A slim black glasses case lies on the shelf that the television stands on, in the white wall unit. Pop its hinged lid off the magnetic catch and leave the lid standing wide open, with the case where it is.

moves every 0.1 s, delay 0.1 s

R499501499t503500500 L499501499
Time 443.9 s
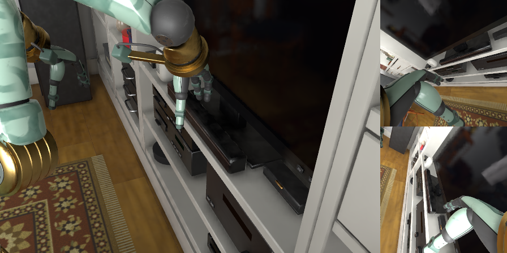C534 R501580384500600500539500592080t513490603i518589604m503590605e444519361 L441587412500600500461500408081t513510603i518411604m503411605e382537416

Rt517500500
hold
Rt515500499 L498501500
Rt516501498
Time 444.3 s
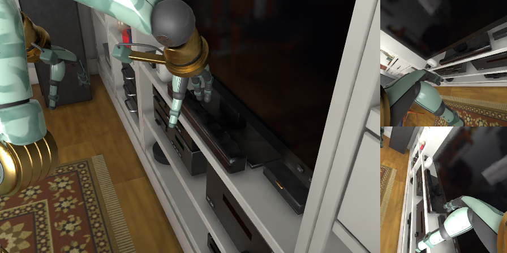C534 R501580384500600500539500592080t527489603i518589604m503590605e444519361 L441587412500600500461500408081t513510603i518411604m503411605e382537416

Rt514500497
Rt515501496
Rt516501495
Rt514501495
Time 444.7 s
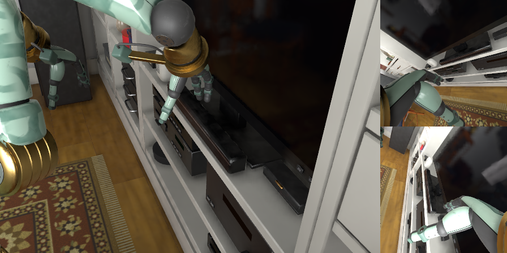C534 R501580384500600500539500592080t542490600i518589604m503590605e444519361 L441587412500600500461500408081t513510603i518411604m503411605e382537416

Rt512501495
Rt514502493
Rt514503492
Rt514503491
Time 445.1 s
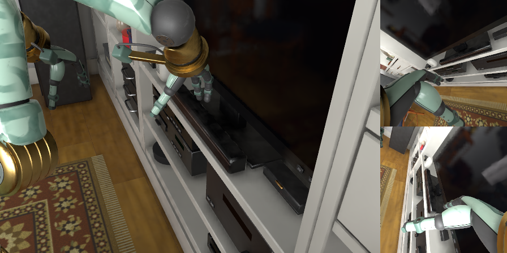C534 R501580384500600500539500592080t562492592i518589604m503590605e444519361 L441587412500600500461500408081t513510603i518411604m503411605e382537416

Rt513503491
Rt510503492
Rt510503492
R497501499t510504491
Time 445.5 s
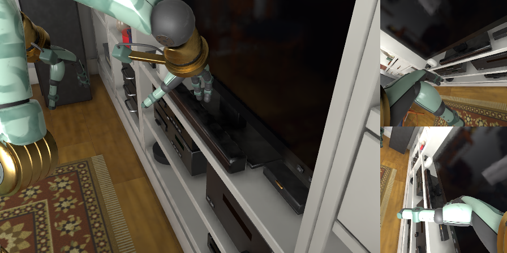C534 R501580384500600500539500592080t577496581i518589604m503590605e444519361 L441587412500600500461500408081t513510603i518411604m503411605e382537416

Rt509504491
Rt509505489
Rt509506488
Rt508505488
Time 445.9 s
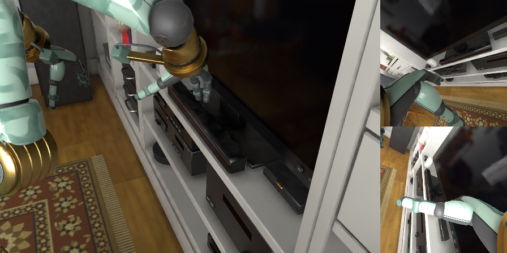C534 R501580384500600500539500592075t588501570i518589604m503590605e443519361 L441587412500600500461500408081t513510603i518411604m503411605e382537416

Rt506504491 Lt501500500i500499500
Rt505504490 Lt517490502i501494498m500497500
Rt506505488 Lt542465496i502486493m500488497
Rt505506487 Lt550440481i504474483m500473491
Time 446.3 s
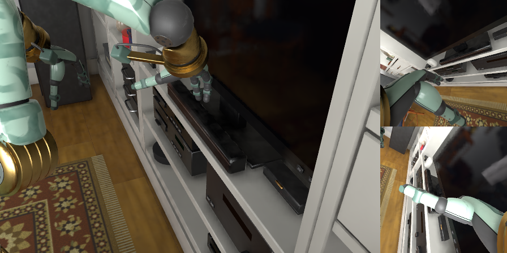C534 R501580384500600500539500592069t596507557i518589604m503590605e443519361 L441587412500600500461500408081t522506605i518408603m503409605e382537416

Rt505506488 Lt530424465i504476482m500468484
Rt504507488 Lt497431462m500474484
Rt503506489 Lt481456475i501493493m500488491
Lt483481490m500495495
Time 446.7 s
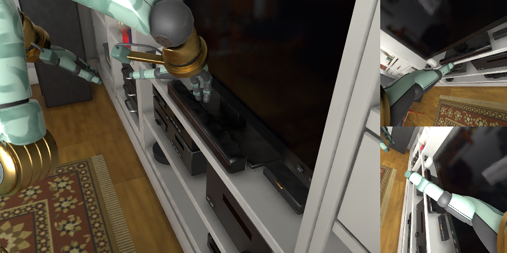C534 R501580384500600500539500592063t602513543i518589604m503590605e443519361 L441587412500600500461500408041t566434574i522385587m503377592e382537416

Lt493497501i501501500m500508506
Lt494505508i501511509m500549518
Lt490512513i502519514m501585497
Lt482516512i501522514m501581462
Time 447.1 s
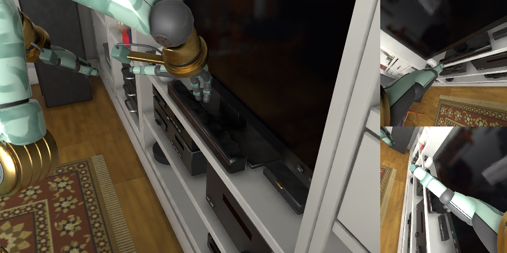C534 R501580384500600500539500592059t603518536i518589604m503590605e443519361 L441587412500600500461500408011t547418569i523388590m503401604e382537416

Lt483513507m500546449
Lt488509503m500512465
Lt494503501
Lt498503501m500500496
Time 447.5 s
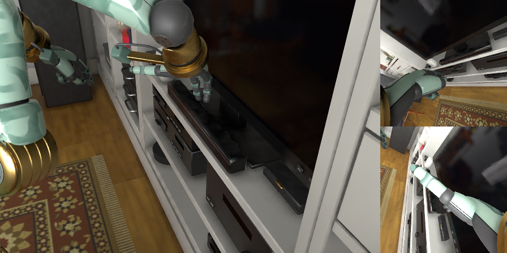C534 R501580384500600500539500592059t603518536i518589604m503590605e443519361 L441587412500600500461500408000t529433579i524407601m504466556e382537416

R499502500 L499502499
R500505500501501499500 L500504498498501498500
R503509501503503498500e502502506 L501508497496503496500
R506516503505505496500e505504510 L503515496493505493500
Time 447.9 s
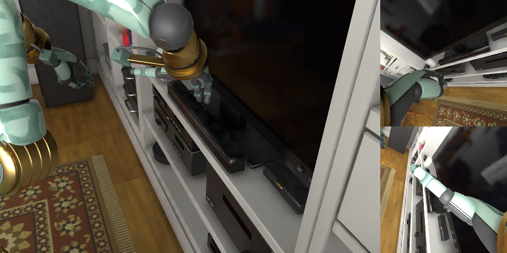C534 R501581384501600501541499591059t603518536i518589604m503590605e444519361 L442588411502600498460499409000t528435580i524407601m504466554e382537417

R509524504506506494500e510503508 L505520495490507490500
R511529505507508493500e514505511 L506522494488508489500
R512530505508509493500e517508514 L506523494488508489500
R513531505508509492500e521510515 L506524494488508489500
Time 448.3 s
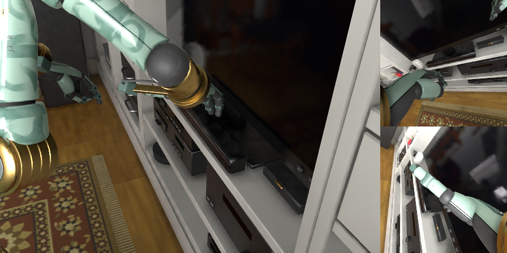C534 R506592387510599510550486586059t603518536i518589604m503590605e448521365 L445596409515597481449491414000t528435580i524407601m504466554e379544423

R513531506508509492500e524514518 L506524493488508489500
R515531506508510492500e526520523 L506524494488507489500
R516531506508510492500e526526524 L507524494488507488500
R516531507508509492500e525530523 L507524494488508488500
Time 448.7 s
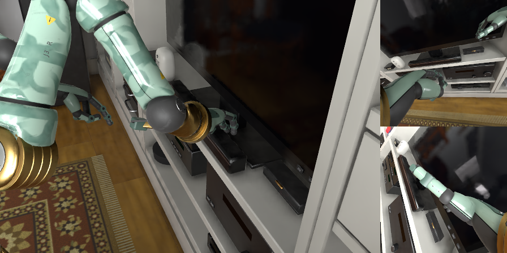C534 R514605390523595519559471575059t603518536i518589604m503590605e460528373 L449606405527588461438485423000t528435580i524407601m504466554e374556431

R516530507508509492500e523533521 L506524494488508489500
R516530506509510492500e521535518 L506524494488508489500
R515531506509510492500e518537515 L507524493488508489500
R516531507508509492500 L507524493488507489500
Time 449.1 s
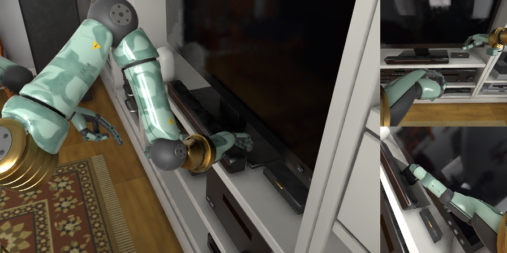C534 R522619393537589526564455562059t603518536i518589604m503590605e471543383 L452617402535573442426483435000t528435580i524407601m504466554e370571435

R517531507508509492500 L507524493488507489500
R517531507508509493500 L507525492488508489500
R518530508508509493500 L508525491488508489500
R517528508507509493500 L509524493488507489500
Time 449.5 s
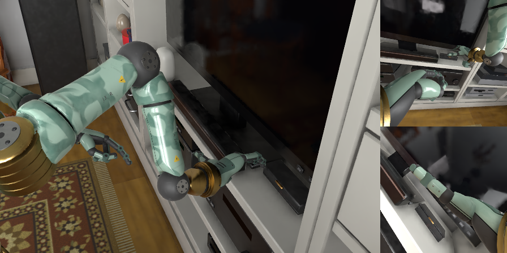C534 R530632397551581531566441546059t603518536i518589604m503590605e479562386 L456627399537555425416485448000t528435580i524407601m504466554e369583434

R515524506506507494500 L507521495490506489500
R510517504505505496500 L504514496493505492500
R505510503503503498500 L501509496495503495500
R501504502501501499500 L500504497497501498500
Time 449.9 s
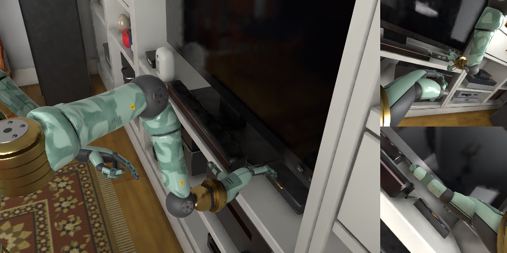C534 R537642399560574531565432534059t603518536i518589604m503590605e481576386 L459634397536539415410490457000t528435580i524407601m504466554e381582430

R499501500
hold
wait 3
L498501499
R500499500
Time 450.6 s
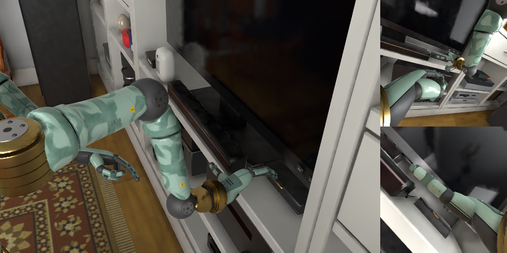C534 R537642400560573532565432534059t603518536i518589604m503590605e481577385 L459635396536537415410490458000t528435580i524407601m504466554e382583430

L498501498
hold
hold
R499501500
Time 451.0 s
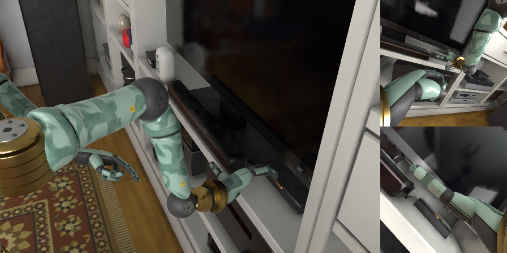C534 R537642400560573532565432534059t603518536i518589604m503590605e481577385 L459635396536537415410490458000t528435580i524407601m504466554e382584430

R502503501500500499500
R507505502501500498500
R515507504501500498500
R521510506501500497500
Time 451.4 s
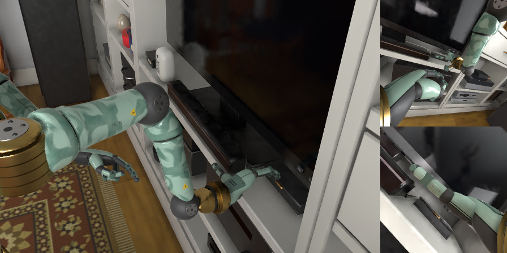C534 R539643400561572532564431533059t603518536i518589604m503590605e482579385 L459635396536537415410490458000t528435580i524407601m504466554e382584430

R523511508502500497500
R524510509502501497500
R524507509
R521505508
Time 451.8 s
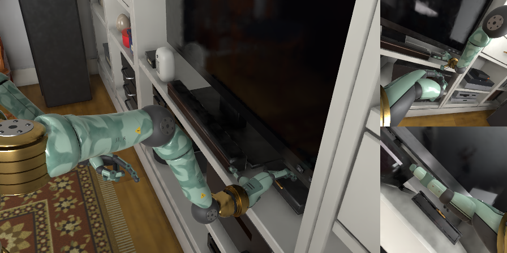C534 R551648404565569533561427531059t603518536i518589604m503590605e484587381 L459635396536537415410490458000t528435580i524407601m504466554e382584430

R517503506
R513503505
R508505503499500501500
R503506501499500502500
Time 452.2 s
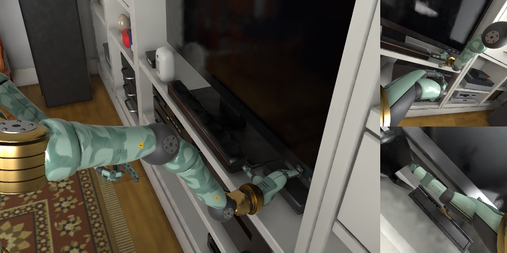C534 R559649407565569533561427531059t603518536i518589604m503590605e486594376 L459635396536537415410490458000t528435580i524407601m504466554e382584430

R498505499499500503500
R493504497499500503500
R488502495498500503500
R484501494498499504500i500498501
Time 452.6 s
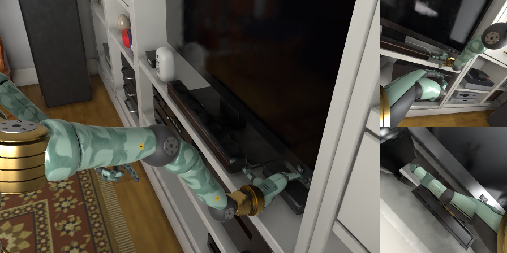C534 R558651407562572532564430532059t603518536i518590604m503590605e486594376 L459635396536537415410490458000t528435580i524407601m504466554e382584430

R482500493498500504500i500496502
R481499492498500504500i500493502
R480499492498500504500i500492503
R479500492497500504500i500492503
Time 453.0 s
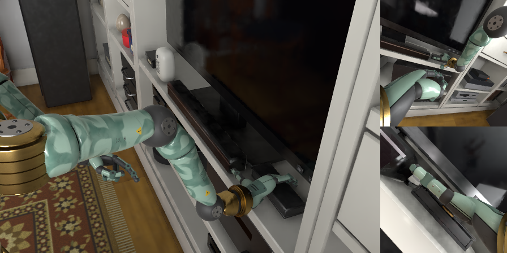C534 R549651404557577530568436535059t603518536i518589604m503590605e485587380 L459635396536537415410490458000t528435580i524407601m504466554e382584430

R479500492497500504500i500492503
R480500493498500505500i500490503
R486499494497500507500i500492502
R493497497495500509500i500495502
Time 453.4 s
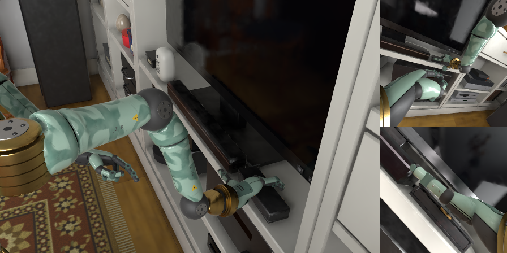C534 R541650401552581527572441537058t603518536i518587605m503590605e484581383 L459635396536537415410490458000t528435580i524407601m504466554e382584430

R499496498494501511500i500498501
R502494498493502513500i500504499
R503492497493503514500i500508497
R503491495493503514500i500510496
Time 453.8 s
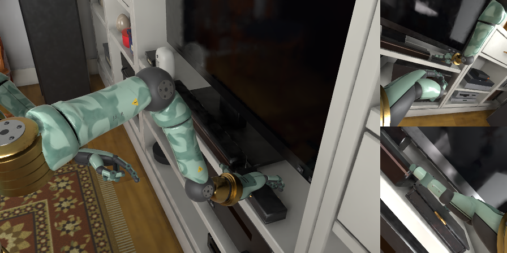C534 R541648400537591518582459540057t603518536i518586605m503590605e484571383 L459635396536537415410490458000t528435580i524407601m504466554e382584430

R502491495493503514500i500504499
R502491496494503513500i500499500
R501493497496503509500i500498501
R500496498497502505500
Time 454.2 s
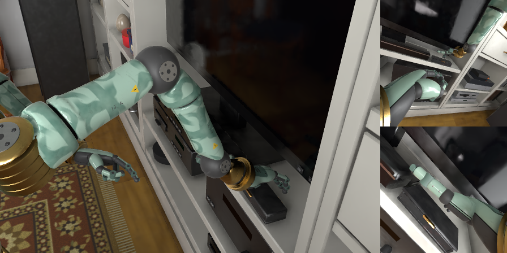C534 R541644398518598508590480539059t603518536i518590604m503590605e487561379 L459635396536537415410490458000t528435580i524407601m504466554e382584430

hold
R500500499499500501500
hold
hold
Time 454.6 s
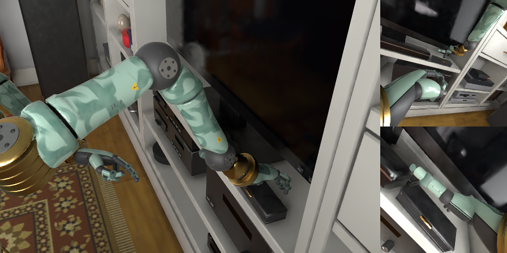C534 R542643397514599506591485538059t603518536i518589604m503590605e487559378 L459635396536537415410490458000t528435580i524407601m504466554e382584430

Rt497493513
Rt483481536
Rt461475552
Rt437478552
